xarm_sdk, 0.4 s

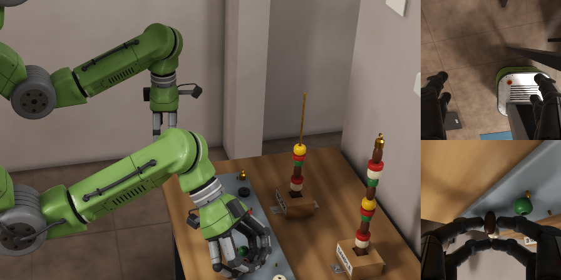R 534 -229 29, 50 -42 -76, 64 77 0, 16, tips 18 -16 131, 18 15 130, -18 7 131, -18 -7 131. L 383 271 4, 0 0 -100, -5 -100 0, 126, tips 18 74 147, 18 -74 147, -18 -74 147, -18 74 147. Base. Camera 384 -1052 843, 7 84 -54, 100 -8 0
right.set_servo_cartesian([534.0, -229.4, 29.3, -179.8, 41.0, 140.1])
right.set_gripper_position(106)
right.move_thumb(18.4, -16.5, 130.6)
right.move_index(18.4, 15.2, 129.9)
right.move_middle(-18.4, 7.1, 130.9)
right.move_ring(-18.4, -7.1, 130.8)
left.set_servo_cartesian([382.7, 270.7, 3.9, -179.8, -0.1, -2.9])
left.set_gripper_position(850)
left.move_thumb(18.4, 74.0, 146.6)
left.move_index(18.4, -74.0, 146.6)
left.move_middle(-18.4, -74.0, 146.6)
left.move_ring(-18.4, 74.1, 146.5)
base.move(0.0, 0.0, 0.0)

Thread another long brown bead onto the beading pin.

right.set_gripper_position(0)
right.move_thumb(18.4, -11.0, 128.6)
right.move_index(18.4, 9.2, 127.6)
right.move_middle(-18.4, 0.2, 127.2)
right.move_ring(-18.4, -0.3, 127.1)
left.set_servo_cartesian([382.7, 270.8, 3.8, -179.8, -0.1, -2.9])
left.move_index(18.4, -74.1, 146.5)
left.move_middle(-18.4, -74.1, 146.5)
base.move(0.0, 0.1, 0.0)
